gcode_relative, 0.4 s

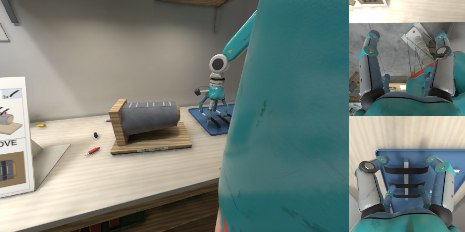R 229 -613 933, 0 1 -100, 1 -100 -1, 87, tips 0 -53 123, 49 0 123, 0 47 123, -47 0 123. L 351 -49 1260, 0 0 -100, 0 -100 0, 126, tips 0 73 123, 73 0 123, 0 -73 123, -73 0 123. Base. Head -59 27. Camera 122 -79 1178, 45 -77 -45, -86 -51 0

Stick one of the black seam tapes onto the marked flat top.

T1 G91 G1 X0.0 Y0.0 Z0.0 A0.0 B0.0 C0.0 S60.2
T1 M100 (thumb) 0.0 9.7 0.1
T1 M100 (index) -11.2 0.0 0.1
T1 M100 (middle) 0.0 -9.7 0.0
T1 M100 (ring) 9.7 0.0 0.0
